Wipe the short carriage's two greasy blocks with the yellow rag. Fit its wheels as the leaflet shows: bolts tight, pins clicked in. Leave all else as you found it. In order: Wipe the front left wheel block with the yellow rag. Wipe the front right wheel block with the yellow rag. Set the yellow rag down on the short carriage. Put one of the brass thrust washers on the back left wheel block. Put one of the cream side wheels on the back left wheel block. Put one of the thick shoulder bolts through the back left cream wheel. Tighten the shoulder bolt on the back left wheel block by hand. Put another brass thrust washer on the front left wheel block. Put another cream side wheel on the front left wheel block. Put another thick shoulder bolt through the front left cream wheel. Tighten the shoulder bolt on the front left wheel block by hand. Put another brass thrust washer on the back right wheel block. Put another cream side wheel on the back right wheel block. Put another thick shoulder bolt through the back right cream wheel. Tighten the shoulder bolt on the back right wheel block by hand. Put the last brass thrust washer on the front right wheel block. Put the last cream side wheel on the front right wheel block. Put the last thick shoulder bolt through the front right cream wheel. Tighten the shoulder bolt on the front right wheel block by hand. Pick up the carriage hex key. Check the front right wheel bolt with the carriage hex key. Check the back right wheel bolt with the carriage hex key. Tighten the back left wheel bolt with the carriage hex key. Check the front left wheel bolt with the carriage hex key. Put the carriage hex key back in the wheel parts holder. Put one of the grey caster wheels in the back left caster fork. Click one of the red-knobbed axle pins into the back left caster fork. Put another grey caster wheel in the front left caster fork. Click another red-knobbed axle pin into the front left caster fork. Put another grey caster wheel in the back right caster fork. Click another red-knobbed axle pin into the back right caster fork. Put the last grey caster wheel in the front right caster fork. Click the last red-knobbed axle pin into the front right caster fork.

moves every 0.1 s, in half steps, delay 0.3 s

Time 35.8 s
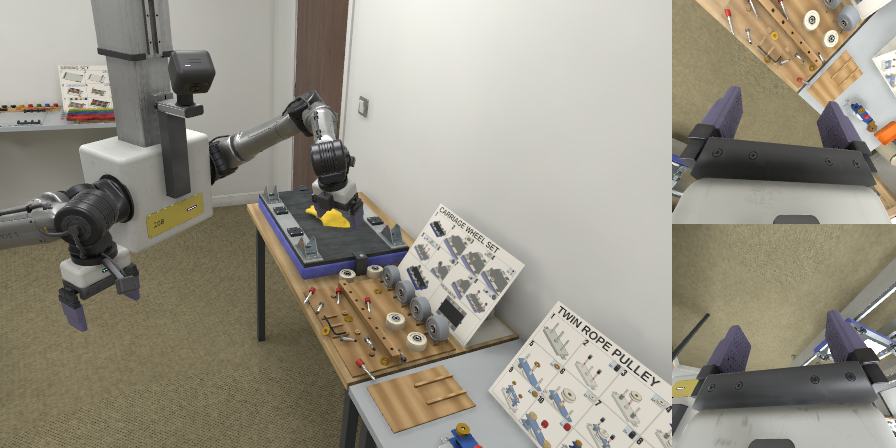C528 R410634416500600500450500414094e331608422 L515630512520595525585496448094e490582579

L552574583491418506500e533538567
L553574581495418507500e537554568
L553574581497418508500e535560567
L552576583501418508500e531568565
L550574582504420509500e524566557
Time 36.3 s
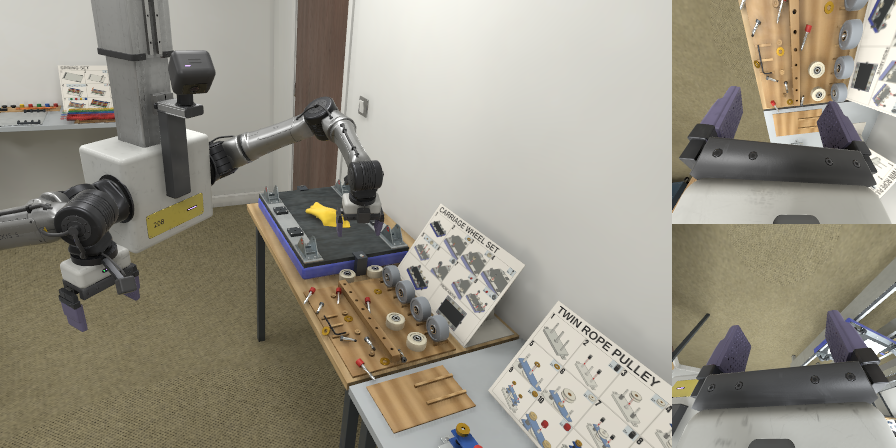C528 R410634416500600500450500414094e331608422 L529651534498598520598498521094e500590598

L549570578508424510500
L546564569509430508500
L535548553509448506500e510548526
L522532534507466505500
L511516516504482503500
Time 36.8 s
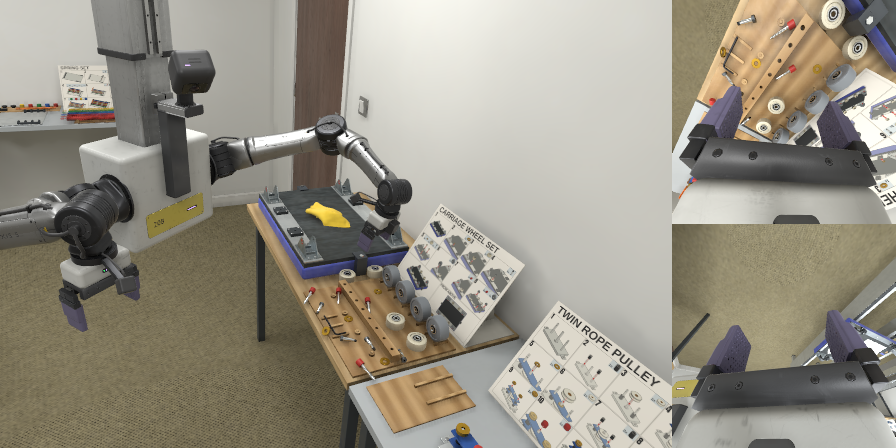C528 R410634416500600500450500414094e331608422 L543670555477596514558502582094e507607613

hold
L500500500
hold
L498500502500498500500
L491502503497488504500
